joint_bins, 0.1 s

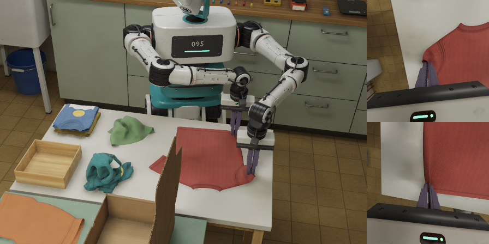R joints 93 -11 -98 87 93 -82 111, 333 136 14, 0 1 -100, -23 -97 -1, 4. L joints 89 23 -95 68 91 -85 32, 569 142 14, 1 0 -100, -24 -97 0, 5. Torso joints 279. Base. Camera 1820 -330 1184, -79 14 -59, 14 99 3

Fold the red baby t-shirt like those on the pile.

128 128 128 128 128 128 128 11 128 128 128 128 128 128 128 13 128 128 128 128
